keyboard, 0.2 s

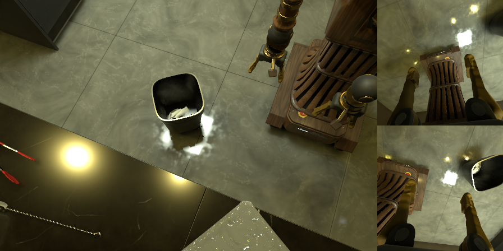R 218 950 543, -4 100 -9, -92 0 39, 99. L 414 910 345, 0 100 0, -92 0 39, 100. Camera 1582, -7 94 34, 100 7 0

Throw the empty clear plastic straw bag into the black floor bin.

R> a8 r27 s38 k5 j2 x10
